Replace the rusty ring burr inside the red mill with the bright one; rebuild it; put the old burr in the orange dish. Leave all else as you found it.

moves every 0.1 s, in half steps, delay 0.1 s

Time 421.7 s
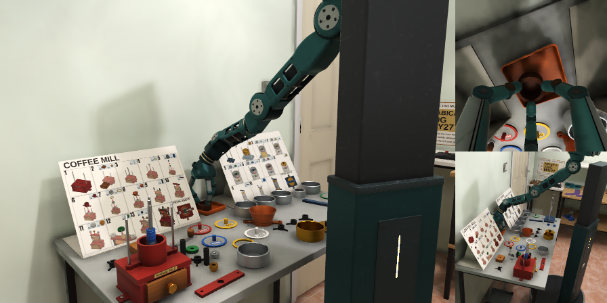C510 R475606585500600500599500490040t500473651i525514652m475514652e530514542

Rt500484502i513507501m487508501
R500498500t500491501i509505501m491505501
R500482500t500498500
R503466497
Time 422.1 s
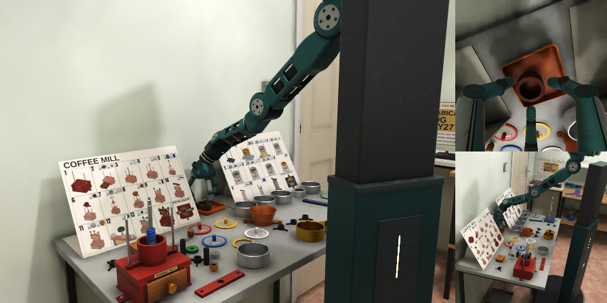C510 R475606586500600500599500489067t500457653i536521652m464521653e530514542

R515458483
R528458468
R538462459
R550460445
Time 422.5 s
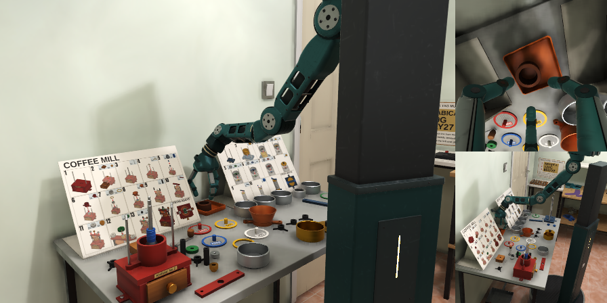C510 R478598581500600500599500489066t500459653i536521652m464521653e539525533

R566458433500502500500
R581462443500508500500
R593468470499516499500
R596482511499528499500
